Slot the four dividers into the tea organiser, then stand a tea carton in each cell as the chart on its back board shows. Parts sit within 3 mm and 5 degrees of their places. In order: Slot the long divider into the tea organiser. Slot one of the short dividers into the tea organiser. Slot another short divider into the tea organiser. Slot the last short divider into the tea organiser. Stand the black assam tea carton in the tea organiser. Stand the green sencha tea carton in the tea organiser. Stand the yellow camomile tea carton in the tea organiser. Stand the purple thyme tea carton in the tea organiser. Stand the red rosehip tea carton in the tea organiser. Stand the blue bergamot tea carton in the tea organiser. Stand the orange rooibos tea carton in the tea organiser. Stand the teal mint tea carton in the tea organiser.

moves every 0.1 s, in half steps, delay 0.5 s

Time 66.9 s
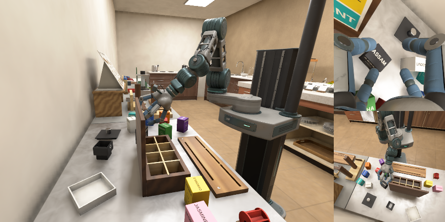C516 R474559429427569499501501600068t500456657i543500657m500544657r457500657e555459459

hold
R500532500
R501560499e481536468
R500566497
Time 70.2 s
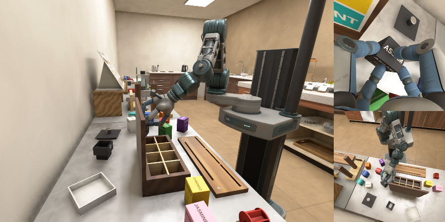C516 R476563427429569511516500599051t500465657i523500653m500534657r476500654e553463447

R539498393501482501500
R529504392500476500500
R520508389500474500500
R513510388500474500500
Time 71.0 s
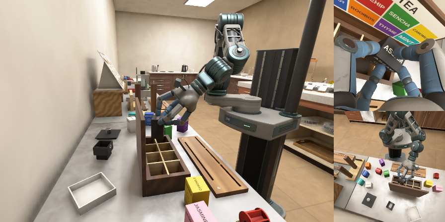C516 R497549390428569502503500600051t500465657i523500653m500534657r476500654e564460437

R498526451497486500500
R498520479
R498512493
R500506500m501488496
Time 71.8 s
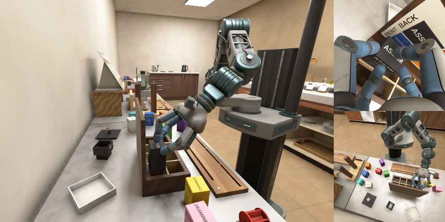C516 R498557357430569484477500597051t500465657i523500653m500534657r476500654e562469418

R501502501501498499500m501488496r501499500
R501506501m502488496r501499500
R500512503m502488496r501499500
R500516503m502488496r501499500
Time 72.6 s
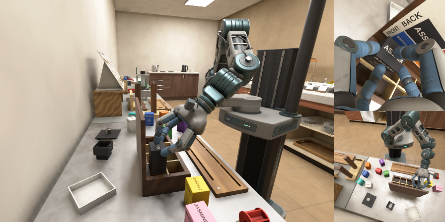C516 R498558357430570483476500597051t500465657i523500653m500534657r477500653e562469418

R499502499m502488496r501499500
R499518499499500499500m502488496r501499499
R500536500m502488496r501499499
R500542500m502488496r501499500
R500538500m502488496r500499500
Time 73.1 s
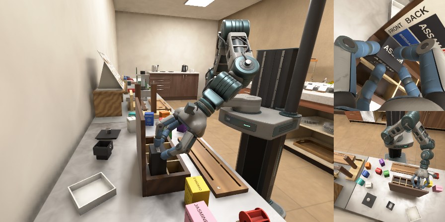C516 R498560358430570483476500597051t500465657i523500653m500534657r477500654e562470417

R500526500m502488496r500499500
R501516501t500506498m502491497
Rt500502499m501497499
Rt500499500i501500500m500501500r499500500
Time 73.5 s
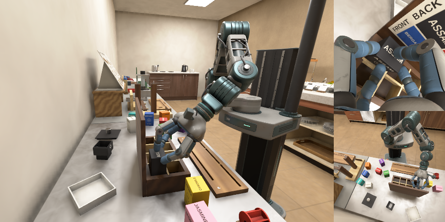C516 R498565357431570483476500597051t500465657i523500653m500534657r477500653e561472415

R500500500t500497500i503500500m500503500r497500500
Rt500496500i505500500m500504500r495500500
hold
Rt500499500i508500501r492500501
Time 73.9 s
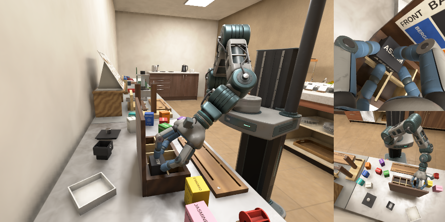C516 R498570357431570483476500597051t500465657i523500653m500534657r477500654e561475412

Ri510500503r491500503
Ri510500503m500501500r491500503
Rr490500503
Rr489500503
Rr488500504
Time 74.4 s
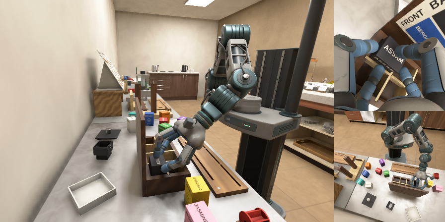C516 R498570357431570483476500597059t500460657i527500653m500538657r473500654e561475412

Rr487500504
Rr486500504
Rr485500504
R500500500r484500504
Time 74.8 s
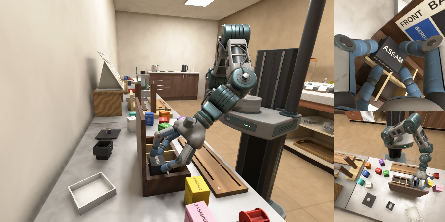C516 R498570357431570483476500597060t500461657i537500656m500540657r469500655e561475412

R501480501r483500504
R500458508501498499500r482500503
R499446535501494499500r493500501
R497450567503488497500t500496501i505500501m500504500r501500499
R498464592501484496500r505500499
R499476608503482494500i505500501r504500499
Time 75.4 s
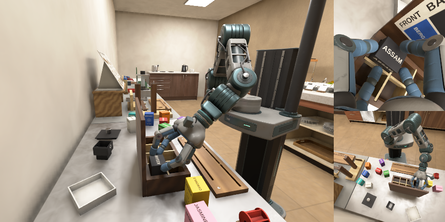C516 R498569357431570482476500597060t500461657i538500656m500540657r467500656e561475413

R498484615503482494500
R500490616503482494500
R500496616503482494500
R500498616503480494500
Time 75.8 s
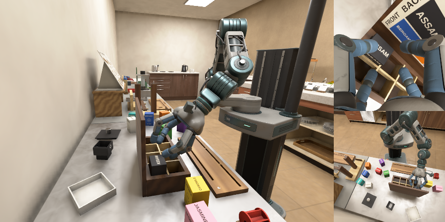C516 R498560364432571480471500596062t500460657i539500657m500540657r452500659e561467424

R500498616503480494500
R501500617503482494500e529492608
R502502616503482494500e535496603
R505502616503482494500e537500591
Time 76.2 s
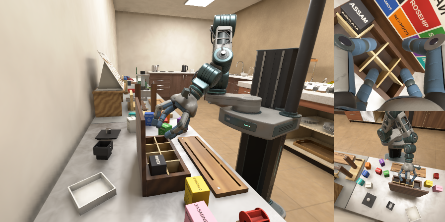C516 R498556387438573472459500591068t500457658i543500658m500544657r456500658e561458448

R507508612503482494500e531500577
R506514603503482494500e521500562
R507522576501488496500
R504528545500494497500
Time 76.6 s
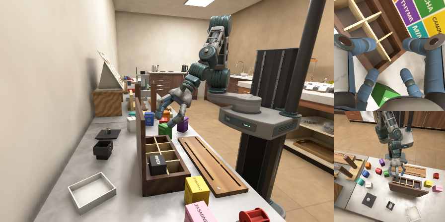C516 R499556412445576466447499584068t500457658i543500658m500544657r456500658e565454472

R502520518
R499508507
hold
R500500500
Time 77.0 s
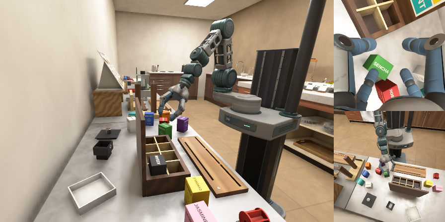C516 R501558435452578460436500577068t500457658i543500658m500544657r456500658e572453488

R499504499
R500528497501500501500e481512490
R500554494e461524480
R503560494e457526478
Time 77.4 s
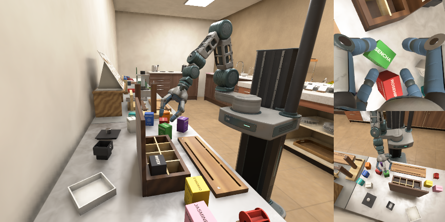C516 R501561441454579459434501575068t500457658i543500658m500544657r456500658e571454490

R501548499500498500500
R501526501
hold
R500500500
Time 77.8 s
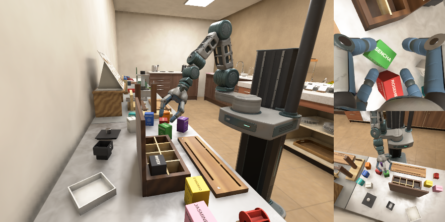C516 R501564441454579459434500575068t500457658i543500658m500544657r456500658e569455489

Rt500506500i495500500m500495500r506500500
hold
Rt500506500i495500500m500495500
Rt500504500i495500500m500495500r505500500
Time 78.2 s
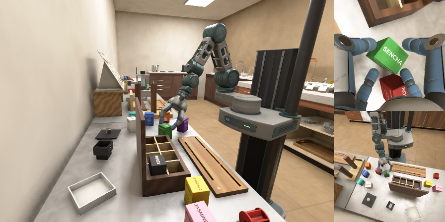C516 R501574440454579459433500574068t500457658i543500658m500544657r456500658e562460486

Ri496500500m500495500r504500500
Rt500504499i495500499m500495499r506500499
Rt500507497i491500497m500491497r509500497
Rt500509497i490500496m500489496r511500496
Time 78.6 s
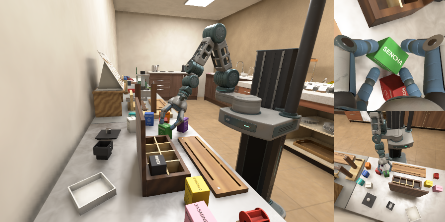C516 R501574440454579459433500574059t500462658i539500658m500540657r461500658e562460485

Rr508500497
Ri495500498m500489496r505500498
Rr502500499
Rm500488496
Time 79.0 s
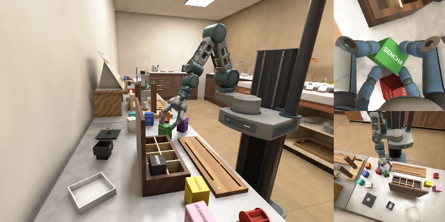C516 R501574440454579459433500574053t500465658i534500657m500537657r466500657e562460485

hold
hold
R500472500
R498442496
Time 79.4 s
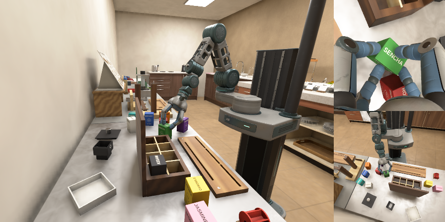C516 R501574440454579459433500574051t500466657i525500653m500536657r474500654e562460485

R495418482
R491410463
R486422434500504500500
R484442413500508500500
R481464396500520500500
R481480390500532500500
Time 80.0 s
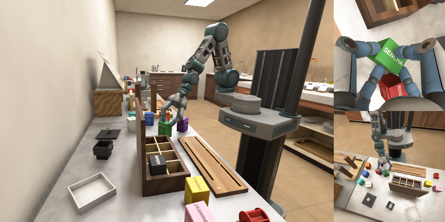C516 R501568440454579459433500574051t500466657i525500653m500536657r474500654e566457488

R482492386501538501500
R479502386501538501500e462524389
R476512389501538501500
R475522399499536501500
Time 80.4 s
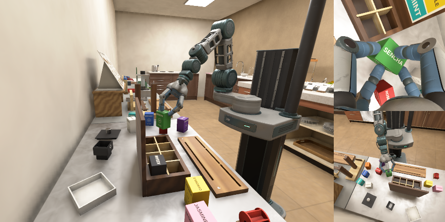C516 R499552428453579460435500576051t500466657i525500653m500536657r474500654e573453487

R479534421499528501500
R485536455501518501500
R494524483501508501500m501488496
R497514494m501488496
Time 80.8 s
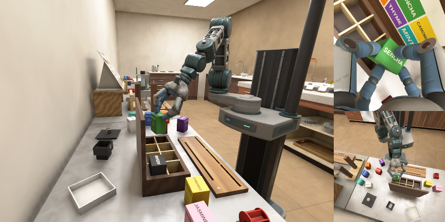C516 R494549405445580473456500590051t500466657i525500653m500536657r474500654e565456469

R499506499499500501500m501488496
Rm502488496
Rm502488496
Rm502488496r501501500
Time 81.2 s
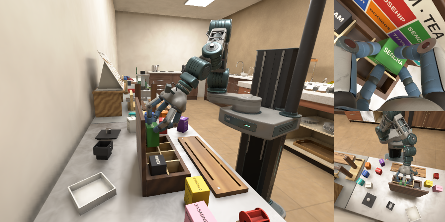C516 R490555389441580486475499597051t500466657i525500653m500536657r474500654e558463448

Rm502488496r501501500
R501504501m502488496r501501500
R503508500m502488496r501501500
R503514500m502488496r501501500
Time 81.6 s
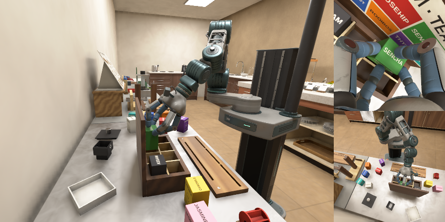C516 R489557388441579486477500597051t500466657i525500653m500536657r474500654e558464446

R500516500m502488496r501501499
R500512500m502488496r501501499
Rm502488496r501501499
Rm502488496r501501500
Rm502488496r501501500
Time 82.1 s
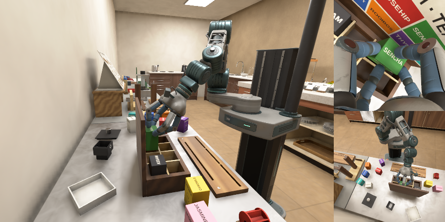C516 R489558388441579486477500597051t500466657i525500653m500536657r474500654e558465445

R500502500m502488496r501501500
R500518500m502488496r501501500
R500534500m502488496r501501500
R500542500m502488496r501501500
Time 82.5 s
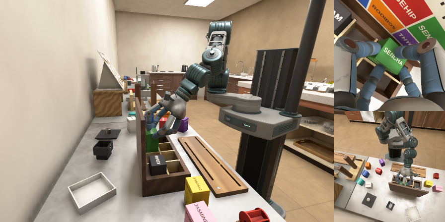C516 R489560388441579486477500597051t500466657i525500653m500536657r474500654e557465444

R500538500m502488496r501501500
R500526500m502488496r501501500
R500516500t500505498m502491497
Rt500502500m501497499r500501500
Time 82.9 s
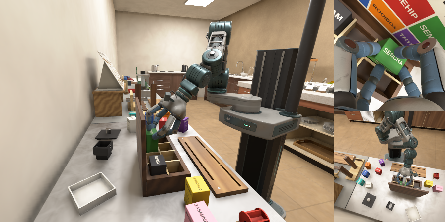C516 R489561388441579486477500597051t500466657i525500653m500536657r474500654e557466444

Rt500499500i501500500m500501500r499500500
Rt500497500i503500500m500503500r496500500
Rt500496500i505500500m500504500r495500500
hold
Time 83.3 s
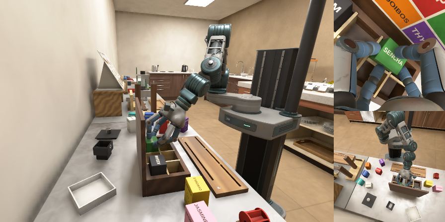C516 R489569388441579486476499597051t500466657i525500653m500536657r474500655e556469440

Ri506500501m500501500r494500501
Rt500499500i508500503r493500502
Rt500499500i508500503r493500502
Rt500499500i507500503r494500502
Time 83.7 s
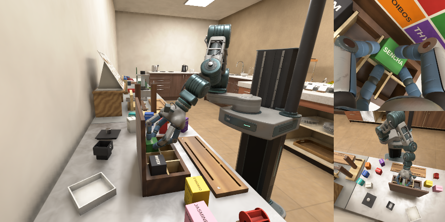C516 R489570388441579486476500597056t500464657i526500653m500538657r472500655e556470440

hold
Ri503500501
hold
hold
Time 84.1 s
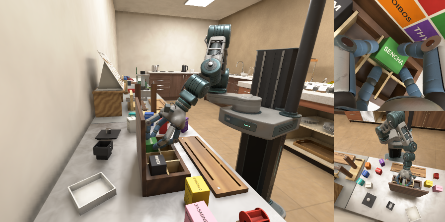C516 R489570388441579486476500597060t500461657i534500655m500540657r465500656e556470440

R500478500r499500500
R503456497
R521450484500500503500
R542458465t500496500i504500500m500504500r496500500
R558466445499500507500
R566474434497500511500
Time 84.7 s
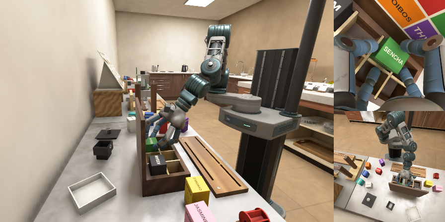C516 R489570388441579486476500597061t500460657i539500657m500540657r461500657e556470440

R569482425497500514500
R566486419496500516500e541526440
R562490415496502516500
R559492415496502516500
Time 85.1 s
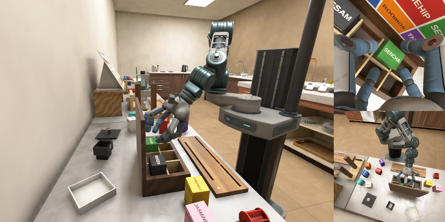C516 R494561385440578486476499597062t500460657i540500657m500540657r459500657e559466441

R556498410496500516500
R552504411497500514500
R549512414497500514500
R544518420497500514500
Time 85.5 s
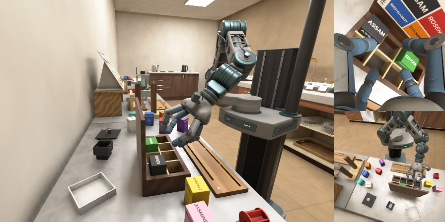C516 R507556369433572484476500597068t500457657i543500657m500544657r456500657e567468432

R533520440496500510500
R520520464
R508512486
hold
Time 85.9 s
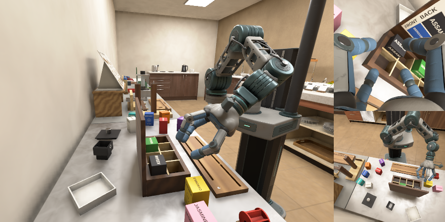C516 R519555351425564483477500597068t500457657i543500657m500544657r456500657e575476415

hold
hold
R500500500
hold
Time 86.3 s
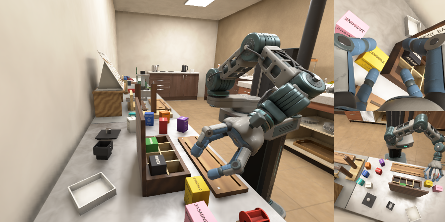C516 R526559338421559482478500598068t500457657i543500657m500544657r456500657e581484402

R500512500
R499530499500502500500
R500546497
R501552499500502500500
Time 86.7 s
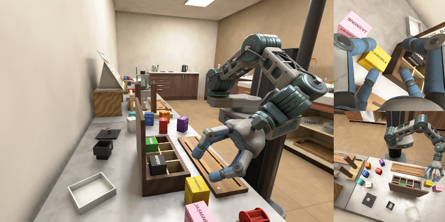C516 R526560337421559482477500597068t500457657i543500657m500544657r456500657e582485402

R500546500500502500500
R501538499
R501526499
hold
hold
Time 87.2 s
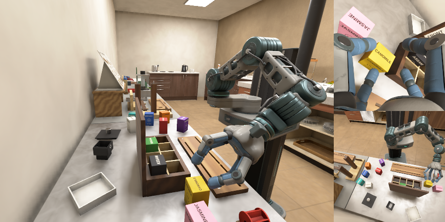C516 R526564337421559482478500598068t500457657i543500657m500544657r456500657e582488399

hold
Rt500505500i495500500m500491500r505500500
hold
Rm500496500r505500500
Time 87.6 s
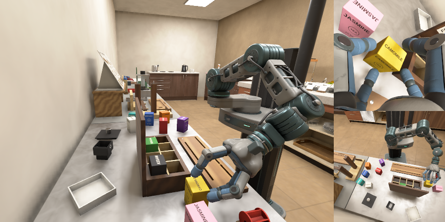C516 R527574337421559483479500598068t500457657i543500657m500544657r456500657e583493396

Rt500505500i495500500m500496500r505500500
Rt500502500i499500500m500501500r502500500
Rt500503499i495500499m500495499r505500499
Rt500505498i491500497m500490497r509500497
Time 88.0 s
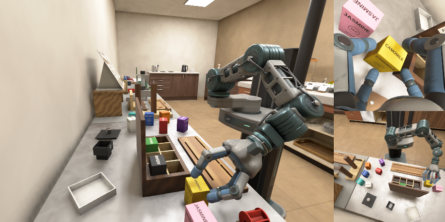C516 R527574337421559483479500598066t500457657i542500657m500542657r457500657e583493396

Rt500507497i488500496m500486496r512500496
Rt500507498i491500497m500488496r509500497
Rt500508498i494500498m500488496r506500498
hold
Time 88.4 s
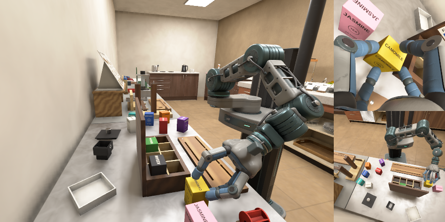C516 R527574337421559483479500598055t500463657i537500657m500537657r463500657e583493396

Ri499500500r501500500
hold
hold
R500470500
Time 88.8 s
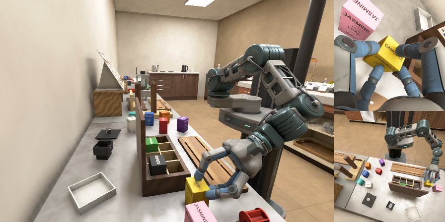C516 R527574337421559483479500598051t500464656i527500654m500534657r473500654e583493396

R497438503
R493416513
R486412526
R476424549
R466440570
R459456589
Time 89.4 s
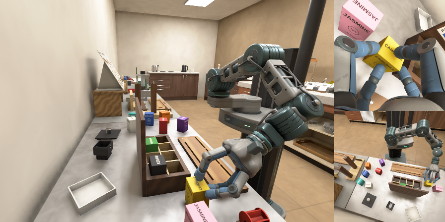C516 R526572337421559483479500598051t500465657i525500654m500534657r475500654e583492397

R457466600
R456470604e479460594
R456470604
R453470601
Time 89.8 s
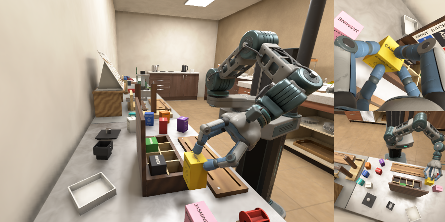C516 R525556340421559483479500598051t500465657i525500654m500534657r475500654e580480406

R450472601500498500500
R446476600
R441482599
R437498589503498500500
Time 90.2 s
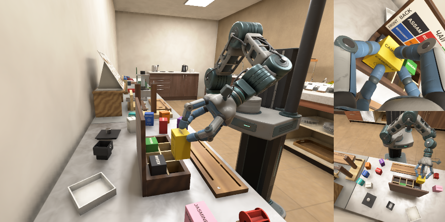C516 R515547362421559483479500598051t500465657i525500654m500534657r475500654e575470425

R435516582
R441542568
R450564549
R469570526
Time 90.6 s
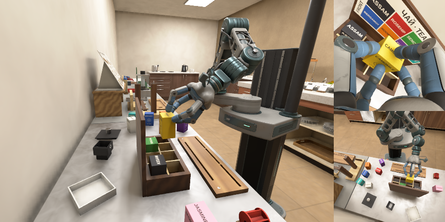C516 R504541384421559482478500597051t500465657i525500654m500534657r475500654e571461445

R486562512
R499540501
R500518500
hold
